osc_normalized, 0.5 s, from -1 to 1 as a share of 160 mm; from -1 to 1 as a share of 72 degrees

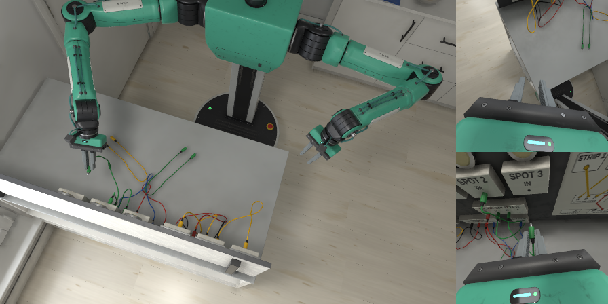R 742 -389 279, 63 11 -77, 16 -99 -1, 12. L 475 341 323, 27 -28 -92, -56 -82 9, 31. Base. Camera 1031 149 1468, -39 -7 -92, -30 95 6

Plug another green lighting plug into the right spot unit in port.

[0.317, 0.087, 0.017, -0.001, -0.002, -0.096, 1.00, 0.001, 0.003, -0.001, 0.000, 0.000, 0.000, 0.44, 0.000, 0.000, 0.000]
